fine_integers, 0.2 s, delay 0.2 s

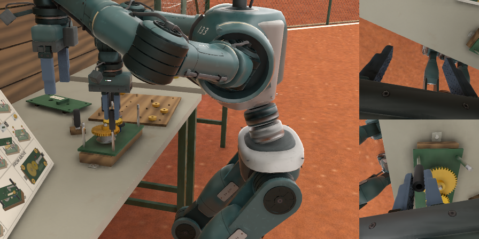R 366 55 149, 0 -1 -100, 100 1 0, 17. L 416 322 317, 0 0 -100, 0 -100 0, 80. Base. Camera 118 1154 559, 5 -93 -35, -100 -6 2
36625,5522,14938,22061,22231,-77,1690,41647,32204,31687,31403,35,-52,8000,0,0,0

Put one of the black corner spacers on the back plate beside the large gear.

36549,5481,13691,22064,22240,-64,7,41651,32198,31687,31403,34,-53,8000,-9,-2,0
